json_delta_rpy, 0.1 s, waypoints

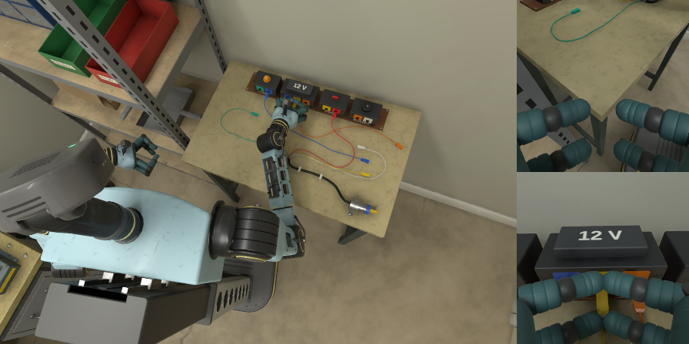R 568 -266 50, 88 -25 -40, -27 -96 0, 0, tips 19 -6 109, 19 7 109, -19 8 109, -19 -8 109. L 318 165 92, 35 -74 -57, -91 -42 0, 17, tips 19 17 109, 19 -17 109, -19 -17 109, -19 17 109. Base. Camera 17 -329 983, 29 16 -94, 13 -98 -13

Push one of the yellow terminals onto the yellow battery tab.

{"right": {"position": {"x": 15.5, "y": -3.8, "z": 0.7}, "rotation": {"roll": -0.7, "pitch": -2.7, "yaw": 0.1}, "thumb": {"thumb_x": 0.0, "thumb_y": 14.5, "thumb_z": -14.3}, "index": {"index_x": 0.0, "index_y": -21.7, "index_z": -23.4}, "middle": {"middle_x": 0.0, "middle_y": -22.1, "middle_z": -24.3}, "ring": {"ring_x": 0.0, "ring_y": 22.0, "ring_z": -23.1}}, "left": {"position": {"x": 0.8, "y": 0.2, "z": -0.3}, "rotation": {"roll": 0.2, "pitch": -0.3, "yaw": -0.1}, "grip": 0.16, "thumb": {"thumb_x": 0.0, "thumb_y": 0.1, "thumb_z": 0.1}, "index": {"index_x": 0.0, "index_y": -0.2, "index_z": 0.1}, "middle": {"middle_x": 0.0, "middle_y": -0.2, "middle_z": 0.1}, "ring": {"ring_x": 0.0, "ring_y": 0.2, "ring_z": 0.1}}, "base": {"forward": -0.1, "left": -0.2, "turn_left": 0.0}}
